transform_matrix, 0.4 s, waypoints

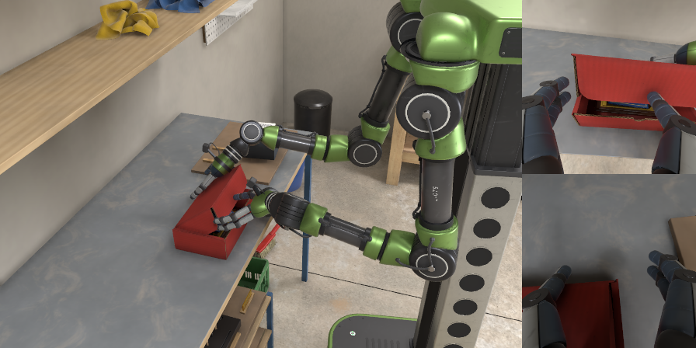R 670 -159 72, 64 -12 -76, -18 -98 0, 110, tips 0 -64 146, 12 63 147, -12 63 147. L 539 45 133, 89 -17 -42, -19 -98 0, 111, tips 0 65 145, 12 -63 146, -12 -63 147. Base. Camera 265 1180 1026, 13 -82 -55, -99 -14 -2
right matrix: 0.745 -0.184 0.641 0.670 -0.143 -0.983 -0.117 -0.159 0.651 -0.004 -0.759 0.072; gripper: 0.110; thumb: 0.000 -0.064 0.146; index: 0.012 0.063 0.147; middle: -0.012 0.063 0.147
left matrix: 0.413 -0.188 0.891 0.539 -0.077 -0.982 -0.171 0.045 0.907 0.002 -0.420 0.133; gripper: 0.111; thumb: 0.000 0.065 0.145; index: 0.012 -0.063 0.146; middle: -0.012 -0.063 0.147
base: 0.000 0.000 0.000

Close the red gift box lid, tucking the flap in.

right matrix: 0.634 -0.180 0.752 0.670 -0.116 -0.984 -0.137 -0.158 0.765 0.000 -0.644 0.073; gripper: 0.111; thumb: 0.000 -0.064 0.145
left matrix: 0.413 -0.183 0.892 0.537 -0.081 -0.983 -0.164 0.046 0.907 -0.004 -0.421 0.108; gripper: 0.110; thumb: 0.000 0.064 0.145
